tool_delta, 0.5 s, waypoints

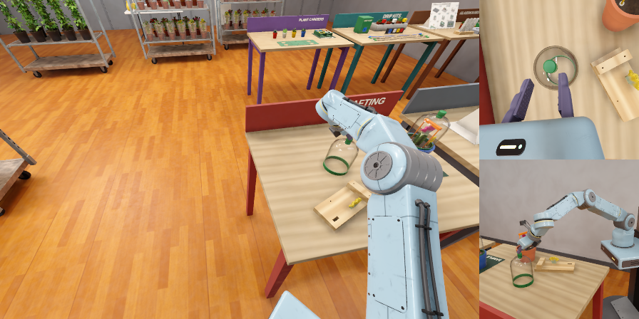R 422 483 595, 63 76 14, 22 -1 -98, 42. Base. Camera 680, 0 72 70, 100 0 0

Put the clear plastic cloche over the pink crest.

R500499540501499500500
